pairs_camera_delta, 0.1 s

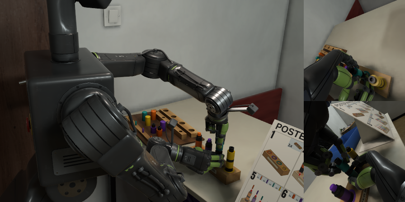R 230 195 1135, 79 8 61, 56 31 -77, 17, tips 15 30 124, 24 62 125, 5 62 126, -10 42 56, -22 41 51. L 236 146 1121, 0 94 35, -21 34 -91, 17, tips 15 -29 124, 24 -61 126, 6 -61 125, -11 -43 56, -22 -41 51. Base. Camera 1405, 2 -93 -36

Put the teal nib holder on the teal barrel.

R: position x=+0 y=+0 z=+0 grip=-15 thumb thumb_x=+3 thumb_y=+30 thumb_z=-12 index index_x=-2 index_y=-14 index_z=-5 middle middle_x=+0 middle_y=-16 middle_z=-7 ring ring_x=+0 ring_y=+0 ring_z=+0 little little_x=+1 little_y=+0 little_z=+1 | L: position x=-1 y=+1 z=+1 rotation rx=-0.9 ry=+24.6 rz=+9.7 grip=-14 thumb thumb_x=+2 thumb_y=-18 thumb_z=-6 index index_x=-2 index_y=+11 index_z=-4 middle middle_x=+0 middle_y=+7 middle_z=-3 ring ring_x=+0 ring_y=+0 ring_z=+0 little little_x=+0 little_y=+0 little_z=+0 | base forward=+0 left=+0 turn_left=+0.0
